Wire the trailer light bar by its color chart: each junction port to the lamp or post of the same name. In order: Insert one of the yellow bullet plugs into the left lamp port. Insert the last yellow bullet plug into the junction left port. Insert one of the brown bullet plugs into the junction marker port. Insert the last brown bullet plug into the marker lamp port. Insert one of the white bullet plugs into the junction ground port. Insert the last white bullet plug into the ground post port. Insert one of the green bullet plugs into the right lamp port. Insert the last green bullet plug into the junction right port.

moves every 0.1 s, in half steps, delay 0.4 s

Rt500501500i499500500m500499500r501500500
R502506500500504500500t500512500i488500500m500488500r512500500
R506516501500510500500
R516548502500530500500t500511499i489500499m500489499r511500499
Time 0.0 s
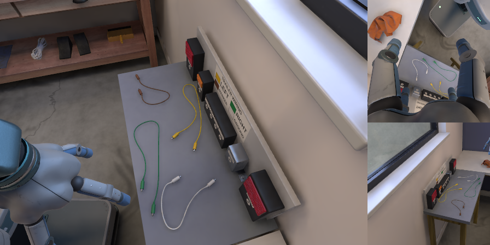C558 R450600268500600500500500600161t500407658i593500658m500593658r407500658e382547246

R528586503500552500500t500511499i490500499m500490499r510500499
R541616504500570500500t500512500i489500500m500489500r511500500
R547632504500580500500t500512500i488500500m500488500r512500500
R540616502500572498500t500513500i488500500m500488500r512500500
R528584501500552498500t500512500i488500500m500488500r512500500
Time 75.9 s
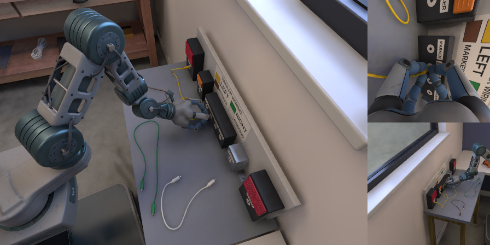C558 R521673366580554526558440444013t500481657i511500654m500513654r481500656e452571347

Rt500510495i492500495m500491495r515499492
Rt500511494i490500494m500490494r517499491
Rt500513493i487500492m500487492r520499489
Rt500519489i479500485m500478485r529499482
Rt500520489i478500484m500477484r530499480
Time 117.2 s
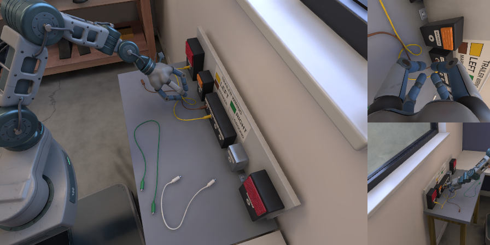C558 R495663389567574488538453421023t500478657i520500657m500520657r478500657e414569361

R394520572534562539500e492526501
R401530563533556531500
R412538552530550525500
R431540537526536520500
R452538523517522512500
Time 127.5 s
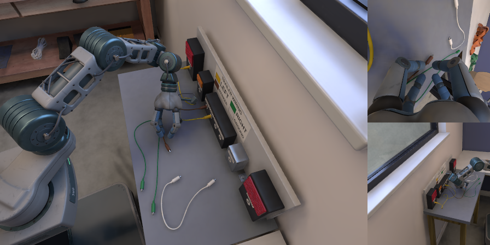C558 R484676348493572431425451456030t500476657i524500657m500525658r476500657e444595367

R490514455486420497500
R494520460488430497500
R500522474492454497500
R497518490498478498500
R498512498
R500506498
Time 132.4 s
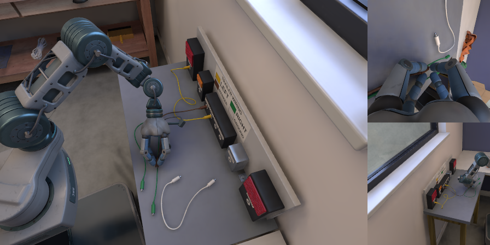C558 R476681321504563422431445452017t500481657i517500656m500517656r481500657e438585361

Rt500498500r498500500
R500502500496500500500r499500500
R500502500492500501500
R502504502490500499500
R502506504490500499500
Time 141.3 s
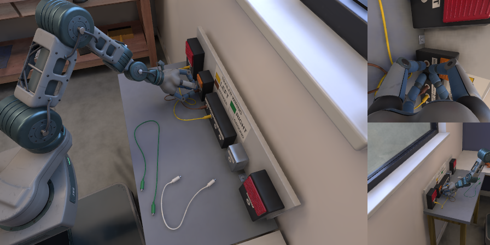C558 R509668399580556522556441442018t500478656i513500653m500514653r478500656e429573364

R484500411498490504500m500503501
R489500443498494502500
R492502461498494504500
R494504460498494504500
R494502458500496502500
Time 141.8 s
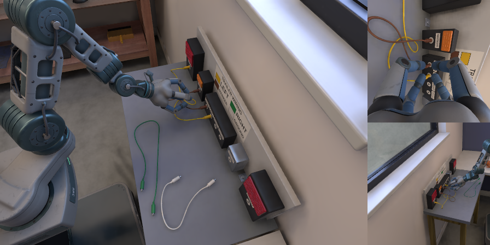C558 R501663377576559528564443448028t500476657i523500657m500523657r476500657e428560348

R490498463500496502500
R490498459498494502500
R493500444498492502500
R490500435500492502500
R488498433500490504500
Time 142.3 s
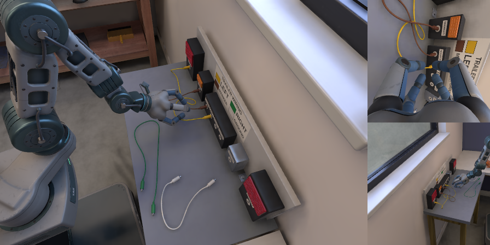C558 R498663366573560531567444452029t500476657i524500657m500524657r476500657e430556338

R489498425498490504500
R485500405498488504500e482508417
R479500387498484504500e468514411
R476500374496482504500e466518411
R476508368497482506500e474514414
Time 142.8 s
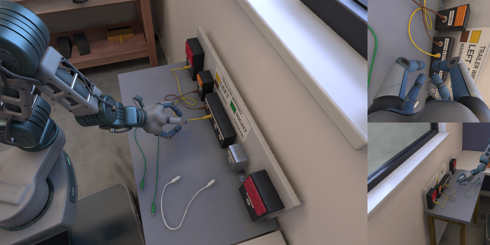C558 R495663351569563536572445458029t500476657i524500657m500524657r476500657e428555321

R474518368497484506500e496518412
R476530372497484506500
R481542387497486506500e524532415
R487546409496488504500e533526423
R500540440496492504500e537522442
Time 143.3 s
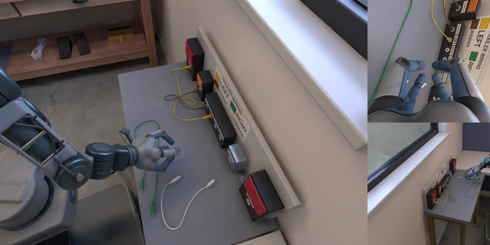C558 R488663320561566544579447470030t500476657i524500657m500524657r476500657e421559299

R509532469e533518463
R511522489e526512477
R510512497e521506486
R506504499e508502497
Re500500502
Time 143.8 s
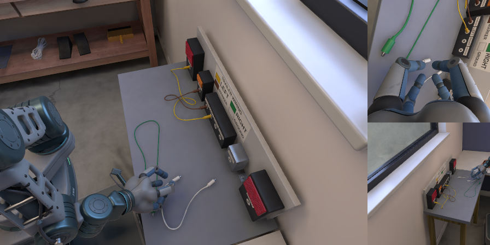C558 R485673296554569548584449480030t500476657i524500657m500524657r476500657e427565278

R498500502500500500500
hold
hold
hold
R514504521504500496500
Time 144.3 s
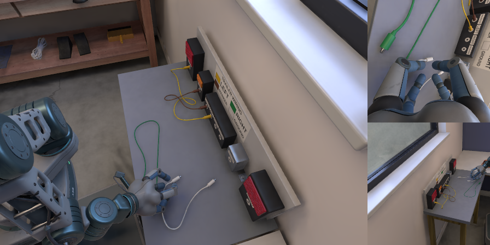C558 R487676296553570548584449481030t500476657i524500657m500524657r476500657e430567275

R526510540507500491500
R528516542507502491500
R521520532507502493500
R512520519
R505518508502500498500
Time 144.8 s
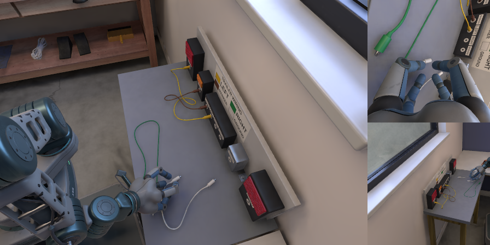C558 R489676299555567549583448480030t500476657i524500657m500524657r476500657e432568274

R502512502
R500504500
R500502500r499500501
Rt500498501
Rt500503501i496500501m500496501r503500501
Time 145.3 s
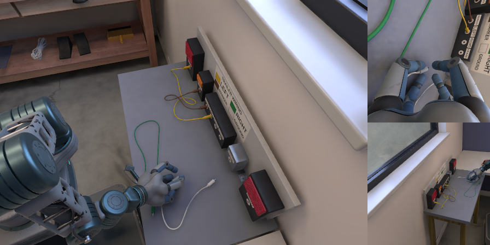C558 R493681305558563552580445477029t500476657i524500657m500524657r476500657e437575272

R500502498t500504501r504500501
R498504498t500505500i496500500m500495500r504500500
Rt500502499m500498499r502500499
Rt500502498i496500498m500497498r503500498
R500502498i497500498
R500502498m500498499
R500502500
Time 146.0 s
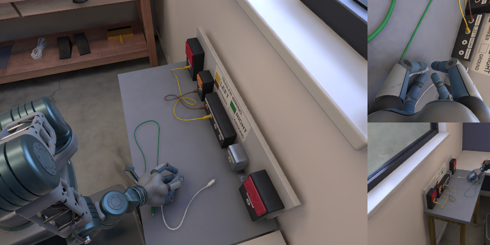C558 R493682305558563552580445477021t500481658i521500658m500521658r480500658e437576271

hold
R502502504500492500500
R503502510500482500500
R506502522500466500500
R507502533500452500500
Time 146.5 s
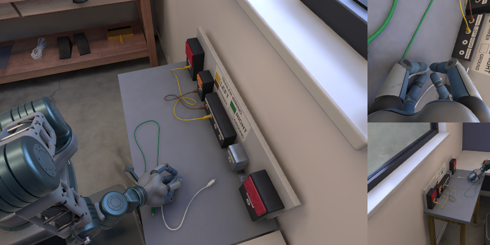C558 R493682305558563552580445477018t500481656i517500656m500518656r481500656e437576271

R504502542500444500500
R498502546500440500500
R491502553500442500500
R483502560500444500500
R478502564500450500500
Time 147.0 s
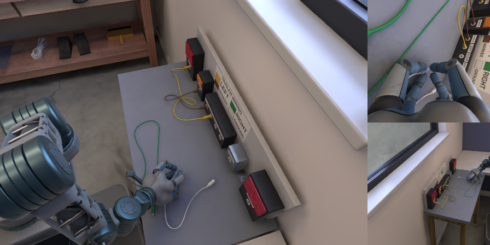C558 R493682310541563566583445500017t500481656i517500656m500518656r481500656e443578272

R476502565500458500500
R478502564500470502500
R478502564502482502500
R478502562502490500500
R479502558e491502537
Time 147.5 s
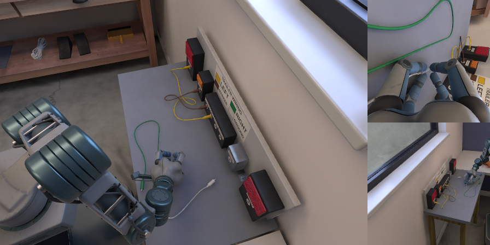C558 R489682325505563577573445540017t500481656i517500656m500518656r481500656e455581278

R486502545500500500500
R491500529
R495494514
R495488507
R489486507
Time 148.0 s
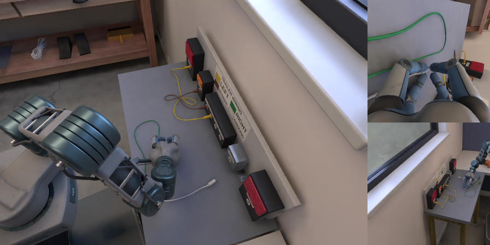C558 R483682340495563578568445549017t500482656i517500656m500518656r481500656e457581288

R481492508
R473496509
R467500509
R473502509
R484504505
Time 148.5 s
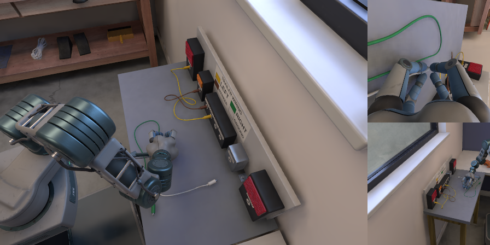C558 R481680344496563577568445549018t500481656i517500656m500518656r481500657e455579292

R494504503
R500504500
hold
R500502500
R500502500
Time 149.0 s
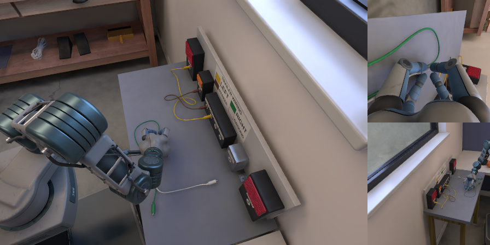C558 R475680346496563578568445548018t500481656i517500656m500518656r481500657e451578293

hold
hold
hold
R502500500
R504500500
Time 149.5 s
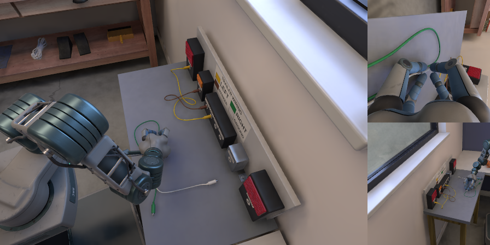C558 R475681346496563578568445549018t500481656i517500656m500518656r481500657e452578292

hold
hold
hold
Rt500501500i501500500r501500499
Rt500498501i503500501m500503501r499500500
Rt500496501i506500502m500506502r496500501
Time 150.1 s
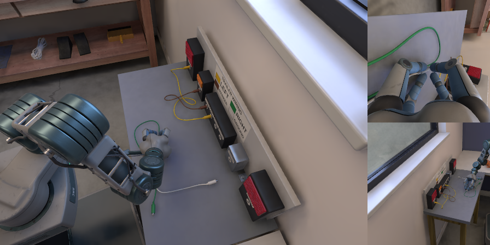C558 R475681346496563578568445549018t500481656i517500656m500518656r481500657e452578292

Rt500495501i507500502m500507502r495500501
Rt500495500i505500501m500505501r495500501
Rt500498500
R500500500502502500500r499500500
R500502498508504501500
R500504496512504501500
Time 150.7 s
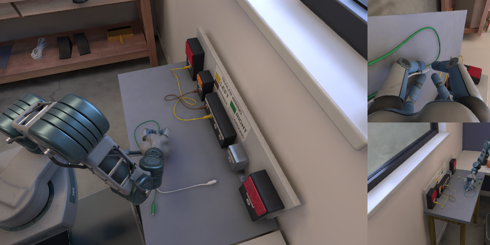C558 R475681346496563578568445549028t500477658i523500657m500523658r477500657e452578292

R502504496512504501500
R502504496508504499500
hold
hold
Rt500498501
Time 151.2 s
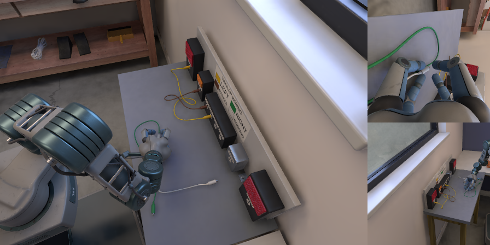C558 R475681346497558581569442543030t500476657i524500657m500525658r476500657e453581290

Rr498500501
R500504500t500504501i495500500m500494500r504500501
R500504500500502500500
R498504500500504502500t500505500i495500500m500494500r504500500
R498504500500504500500t500500499i495500500m500495500r499500500
R498504500t500502499i499500499m500498499r502500499
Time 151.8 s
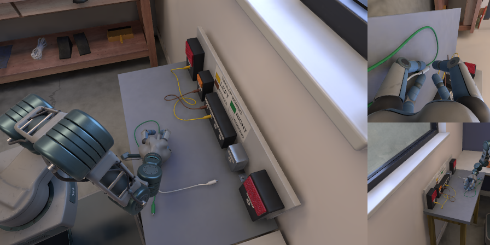C558 R475681345498556583570441541029t500477657i524500657m500525658r477500657e454583287

Rt500507497i493500496m500492496r509500496
Rt500511495i487500492m500486492r516500492
Rt500514494i483500491m500483490r520500490
R500498500i488500494m500488493
R500494500500502502500t500508496i496500498m500496498r513500494
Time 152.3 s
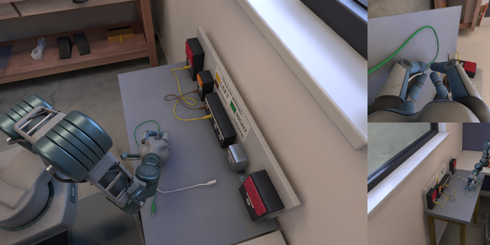C558 R475682345501556583570441539017t500481657i518500657m500517657r480500657e453583287

R506482497500508502500t500504498i501500501m500501501r508500497
R518466494500520500500
R537454490502538498500r509500496
R559448488504558500500m500499499
R577454483506576499500t500506498i498500499m500498499r511500495
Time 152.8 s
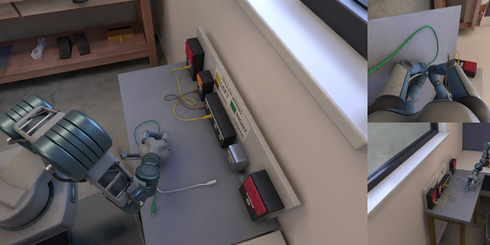C558 R475681345501556583571442538008t500483657i511500653m500509653r481500657e453582287

R587464482506588497500t500507497i496500498m500496498r513500494
R589480482504592496500t500508496i494500497m500494497r515500493e473480551
R589492484502590496500t500510496i492500496m500493496r516500492e485486580
R581498486502580496500t500511495i491500495m500491495r518500491e499488593
R574500493502564496500t500512494i490500494m500490494r520500489
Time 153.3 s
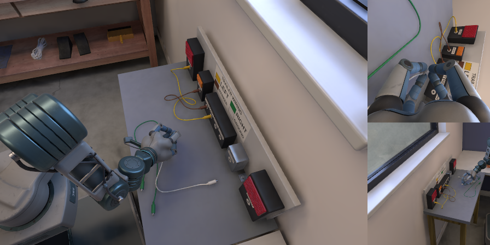C558 R491669342542554573580441498010t500482657i512500654m500511654r481500657e445573288

R568496502502544496500
R561496510500522496500
R551496511498510498500
R537500511
R523500508
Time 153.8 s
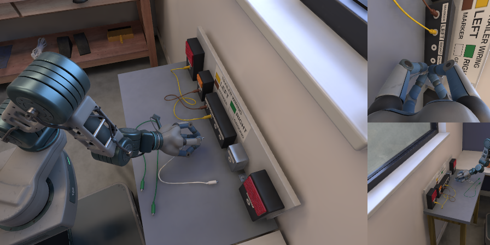C558 R514667337580551530559440446007t500483657i511500653m500509653r481500657e444568307

R510502501500500500500t500509495i493500496m500493496r517501491
R502500500t500505498i499500499m500499499r511501495
Rt500504498i501500500m500501500r509501496
Rr509501496
Rr510501496
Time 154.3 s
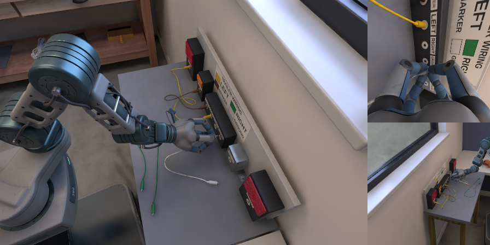C558 R524667339583550524554439442007t500483657i511500653m500509653r481500657e448567317

Rr510501496
Rr510501495
hold
R502506500498500502500
R504518504498498504500
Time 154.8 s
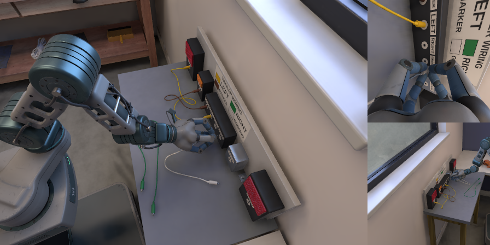C558 R524667339583550525554439442010t500482657i513500654m500511654r481500658e448567317

R507526505499498506500
R509528507499498506500
R511522509499498506500r510501495
R511512505r510501495
R510504503498500502500r510501495
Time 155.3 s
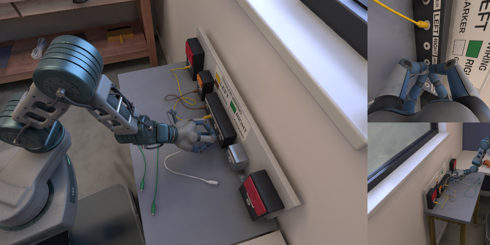C558 R525670340582552525556440443010t500482657i513500654m500511654r481500657e449568317

R510502503r510501495
R508500503r510501495
R506500501r510501495
R506498501r510501495
R506500501t500506498i497500499m500497499r512501495
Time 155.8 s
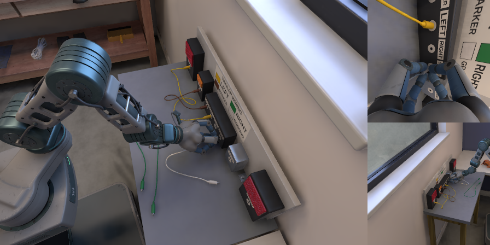C558 R528674341579555525558441444010t500482657i513500654m500511654r481500657e452570319

R506500501t500507497i495500498m500495498r514501494
R506500499t500509496i493500496m500493496r516501492
Rt500510495i492500495m500492495r517501491
Rt500511495i490500495m500491495r519501490
Rt500512494i490500494m500490494r520501489
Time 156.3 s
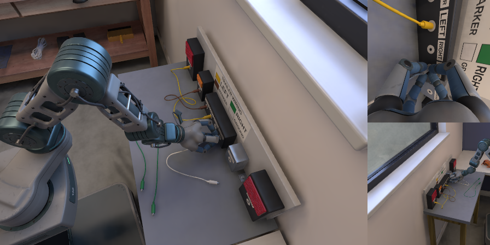C558 R529674342579556525559441444010t500482657i512500654m500510654r481500657e452571320

Rt500517490i482500488m500482488r528501482
Rt500521488i477500484m500478484r533501478
Rm500478484r533501478
Rr533501478
R508498501r533501478
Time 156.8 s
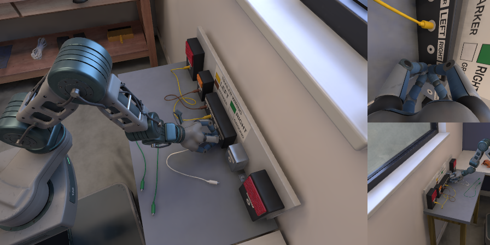C558 R529674342579556525559441444007t500483657i511500653m500509653r482500657e452571320

R510498501r533501477
R512498503r533501478
R512498503r533501478
R514498503r533501478
Rr533501478
Rr533501478
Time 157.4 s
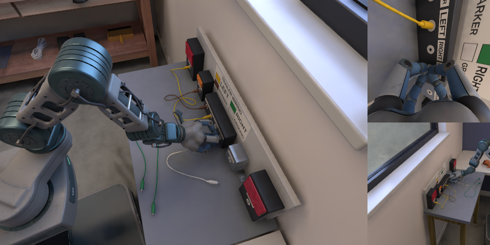C558 R529674342579556525559441444005t500483656i510500653m500508652r482500656e453571320

Rr533501478
Rr533501478
R504498500r533501478
Rr533501478
Rr533502477
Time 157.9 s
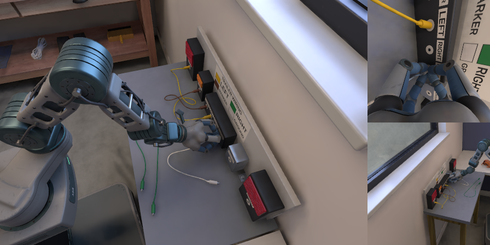C558 R530674342579556525559441444005t500483656i510500653m500508652r482500656e453571320

Rr533502477
Rt500510495i488500493m500489493r518501491
R500500500t500500501i499500500m500500501r500500501
R498500498t500498500i502500500m500502500r498500500
Rt500496500i504500500m500504500r496500500
R496494498t500497499m500503499r497500499
R490484497
R479470490
R470462483500502500500t500499500i503500501m500505501
R465460467500510502500t500498501i506500503m500508503
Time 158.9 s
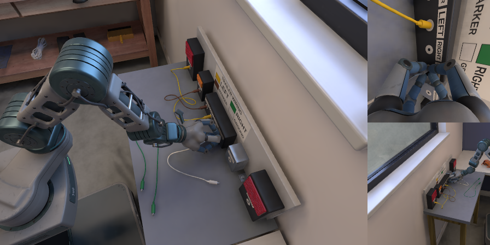C558 R530674342579555525558441444012t500480657i513500654m500511653r479500657e453571320

R463470443500520504500i507500503m500509504r499500501
R462488417499530506500i507500503m500507503
R464510397499540508500m500505502
R468528391499544508500t500499500i503500501r499500500e484504501
R474540396499540508500
